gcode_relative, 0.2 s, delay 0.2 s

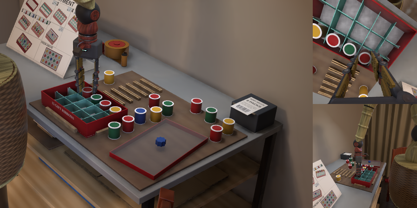R 479 -49 75, 0 0 -100, -41 91 0, 39. Base. Camera -626 -1236 913, 69 54 -49, 65 -76 7

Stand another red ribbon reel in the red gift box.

G91 G1 X0.2 Y-0.1 Z-0.5 A-0.1 B0.2 C0.0 S54.2
